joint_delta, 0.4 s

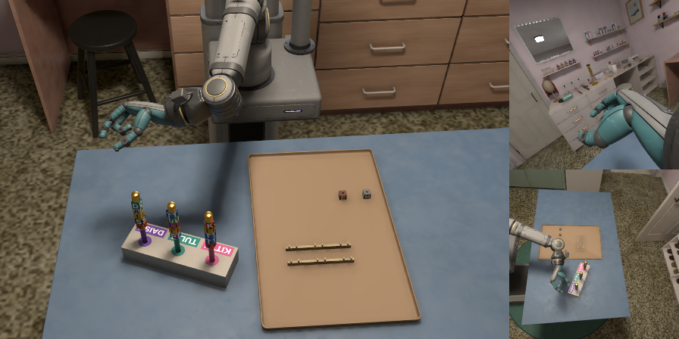R joints -4 30 -18 82 110 -68 2, 550 -279 1112, 60 -70 -38, -75 -66 2, 18, tips 13 18 105, 13 61 105, 6 36 62. Torso joints 515. Base. Camera 1371 -81 1852, -70 5 -71, 8 100 0

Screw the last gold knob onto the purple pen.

R606457611668101622847501t500500500i500500500m500501500
